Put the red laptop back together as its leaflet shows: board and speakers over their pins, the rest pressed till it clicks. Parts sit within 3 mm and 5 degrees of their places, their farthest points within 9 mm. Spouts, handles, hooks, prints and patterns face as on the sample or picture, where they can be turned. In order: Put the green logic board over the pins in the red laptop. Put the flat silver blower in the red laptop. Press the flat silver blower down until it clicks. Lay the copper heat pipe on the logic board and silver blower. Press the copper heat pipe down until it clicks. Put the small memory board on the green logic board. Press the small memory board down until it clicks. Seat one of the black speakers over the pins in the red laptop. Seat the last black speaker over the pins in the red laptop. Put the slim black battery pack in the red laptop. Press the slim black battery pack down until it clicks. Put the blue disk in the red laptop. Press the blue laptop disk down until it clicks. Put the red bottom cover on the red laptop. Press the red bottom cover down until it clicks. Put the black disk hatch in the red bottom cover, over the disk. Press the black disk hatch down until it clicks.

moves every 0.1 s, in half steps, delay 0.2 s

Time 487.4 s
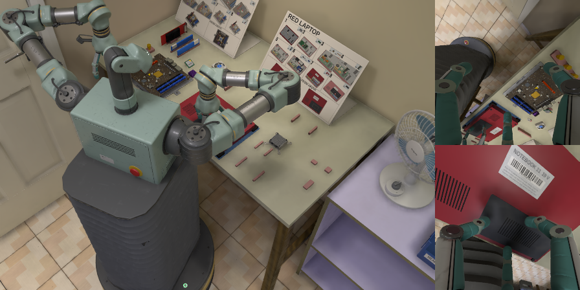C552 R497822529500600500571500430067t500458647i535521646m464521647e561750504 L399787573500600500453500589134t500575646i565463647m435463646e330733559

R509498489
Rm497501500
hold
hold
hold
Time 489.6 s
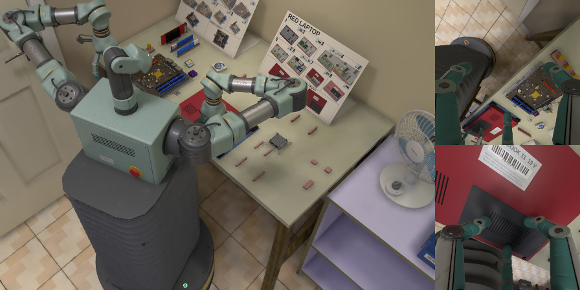C552 R501823525500600499571500430068t500457648i535520647m464520647e565751499 L399787573500600500453500589134t500575646i565463647m435463646e331733560

hold
Rt500501500m501500499
hold
R501494498t500493500i507504500m493504500
R501490498t500484500i515508500m486508500
R501476498t500480500i518510500m482510500
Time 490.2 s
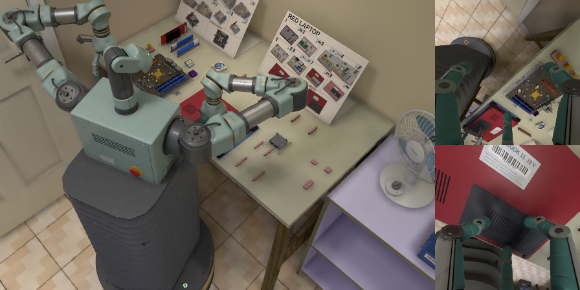C552 R501823524500600500571500430068t500458647i536521647m464521647e565751499 L399787573500600500453500589134t500575646i565463647m435463646e330733559

R504456498m487508499
R516430494
R537408488
R560398482
R580402476
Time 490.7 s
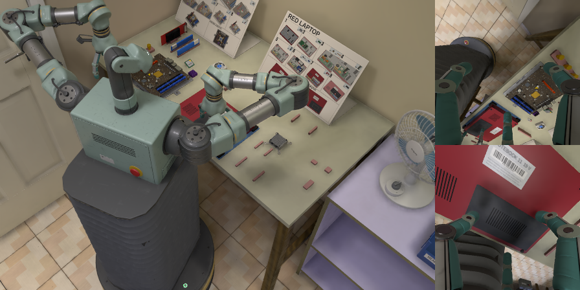C552 R502817524500600500571500430109t500437647i554531647m446531647e565747497 L399787573500600500453500589134t500575646i565463647m435463646e330733559

R586414475
R578432477
R560450482
R537470488
R519484493
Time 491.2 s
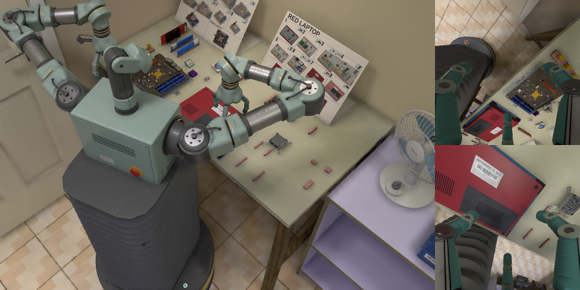C552 R516798521499600500571501430111t500437647i555531647m445532646e573735479 L399787573500600500453500589134t500575646i565463647m435463646e330733559

hold
hold
R501498498
hold
hold
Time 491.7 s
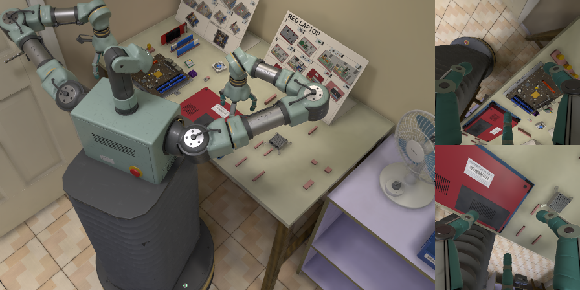C552 R521794519499600500571500430111t500437647i555531647m445532646e574733473 L399787573500600500453500589134t500575646i565463647m435463646e330733560

hold
hold
hold
hold
hold
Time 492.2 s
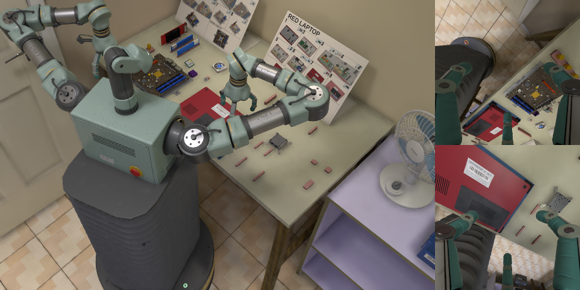C552 R521794519500600500571500430111t500437647i555531647m445532646e574733473 L399787573500600500454500589134t500575646i565463647m435463646e330733560

done
